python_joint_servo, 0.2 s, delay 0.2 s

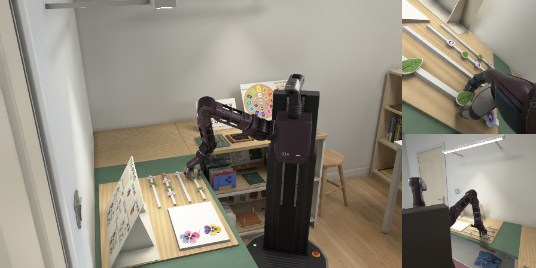R joints 143 49 107 133 -36 -55 -151, 149 -510 828, 6 1 -100, 44 -90 1, 37, tips 13 14 104, 20 64 105, 5 64 105, -8 34 56, -18 33 50. Torso joints 593. Base. Camera 1830 17 1819, -89 -25 -39, -26 97 -3
arm.servo_j([2.499, 0.848, 1.872, 2.313, -0.634, -0.967, -2.636])
arm.gripper.move(0.037)
arm.move_thumb(0.013, 0.014, 0.104)
arm.move_index(0.020, 0.064, 0.105)
arm.move_middle(0.005, 0.064, 0.105)
arm.move_ring(-0.008, 0.034, 0.056)
arm.move_little(-0.018, 0.033, 0.050)
torso.move(0.593)
base.move(0.000, 0.000, 0.000)

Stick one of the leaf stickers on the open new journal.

arm.servo_j([2.405, 0.742, 2.101, 2.376, -0.023, -0.788, -2.505])
arm.move_index(0.020, 0.065, 0.105)
arm.move_ring(-0.008, 0.033, 0.055)
arm.move_little(-0.017, 0.033, 0.050)
torso.move(0.594)
